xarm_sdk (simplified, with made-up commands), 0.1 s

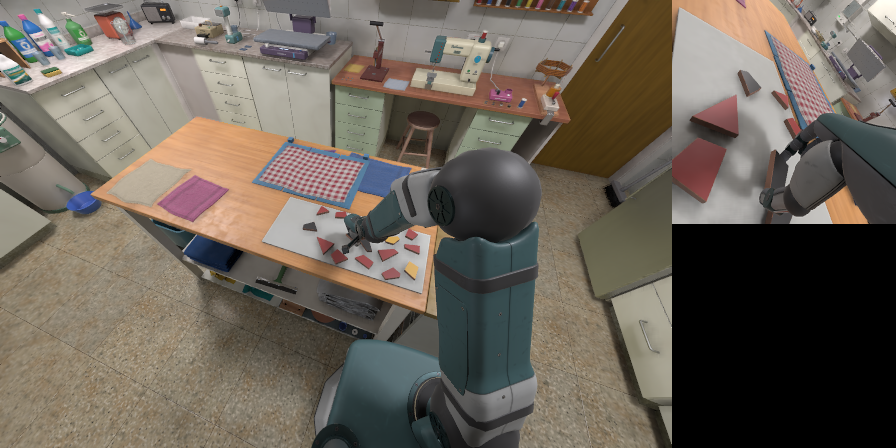R 467 294 41, 8 -5 -100, 75 66 2, 26, tips 15 19 124, 15 75 125, 6 43 69. Base. Head 19 53. Camera 10 198 733, 57 20 -80, 33 -94 0
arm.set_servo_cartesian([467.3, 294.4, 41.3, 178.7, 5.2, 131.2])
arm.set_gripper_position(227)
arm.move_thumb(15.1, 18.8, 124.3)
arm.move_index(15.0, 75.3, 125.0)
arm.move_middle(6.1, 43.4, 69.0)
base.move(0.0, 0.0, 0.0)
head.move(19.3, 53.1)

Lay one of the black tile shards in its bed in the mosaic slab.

arm.set_servo_cartesian([472.4, 288.9, 50.2, 178.8, 5.2, 130.2])
arm.set_gripper_position(96)
arm.move_thumb(15.1, 22.7, 123.8)
arm.move_index(15.3, 71.1, 124.5)
arm.move_middle(6.1, 43.4, 68.9)
base.move(-0.1, 0.0, 0.0)
